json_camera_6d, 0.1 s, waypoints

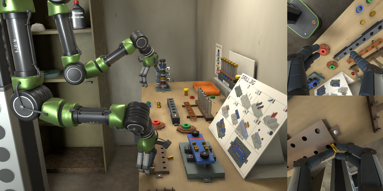R 18 260 925, 4 96 28, -39 28 -88, 2, tips 0 -10 129, 12 11 131, -12 6 130. L 42 -70 1374, 5 96 29, 75 -22 63, 78, tips 0 48 146, 12 -47 147, -12 -47 147. Base. Camera 531, -4 -96 -29
{"right": {"position": [0.018, 0.260, 0.925], "rotation": [0.921, 0.071, -0.382, -0.386, 0.276, -0.880], "gripper": 0.002, "thumb": [0.000, -0.010, 0.129], "index": [0.012, 0.011, 0.131], "middle": [-0.012, 0.006, 0.130]}, "left": {"position": [0.042, -0.070, 1.374], "rotation": [-0.664, -0.184, 0.725, 0.747, -0.223, 0.627], "gripper": 0.078, "thumb": [0.000, 0.048, 0.146], "index": [0.012, -0.047, 0.147], "middle": [-0.012, -0.047, 0.147]}, "base": [0.000, 0.000, 0.000]}

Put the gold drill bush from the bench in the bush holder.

{"right": {"position": [0.018, 0.261, 0.925], "rotation": [0.925, 0.063, -0.376, -0.378, 0.274, -0.884], "gripper": 0.008, "thumb": [0.000, -0.014, 0.130], "index": [0.012, 0.015, 0.131], "middle": [-0.012, 0.009, 0.130]}, "left": {"position": [0.042, -0.070, 1.374], "rotation": [-0.664, -0.184, 0.725, 0.747, -0.223, 0.627], "gripper": 0.078, "thumb": [0.000, 0.047, 0.146], "index": [0.012, -0.047, 0.147], "middle": [-0.012, -0.047, 0.147]}, "base": [-0.001, 0.000, 0.000]}
